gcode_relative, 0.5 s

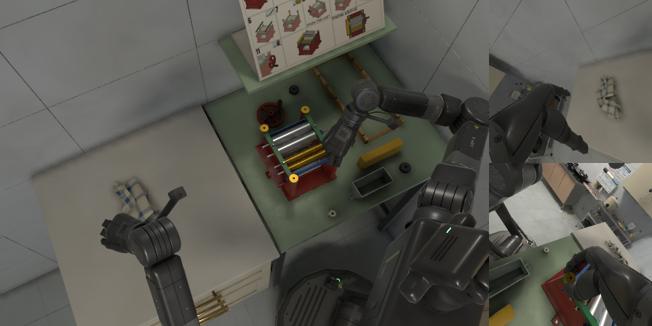R 277 -348 146, 0 0 -100, 16 99 0, 15, tips 10 32 124, 24 59 124, 9 66 126, -10 41 58, -21 41 52. L 594 151 388, 0 0 -100, -100 0 0, 96, tips 15 12 123, 21 -106 124, 4 -106 125, -13 -107 122, -28 -104 102. Base. Camera 241 254 1329, 22 -36 -91, -89 -45 -3

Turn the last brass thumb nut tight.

T1 G91 G1 X-0.9 Y0.3 Z-0.1 A0.1 B-0.1 C-21.1 S0.9
T1 M100 (thumb) 2.4 0.3 0.1
T1 M100 (index) -0.6 0.9 0.7
T1 M100 (middle) -0.8 -0.9 -0.7
T1 M100 (ring) -0.9 1.5 -1.7
T1 M100 (little) -0.4 1.1 -1.2
T2 G91 G1 X-0.3 Y0.2 Z0.1
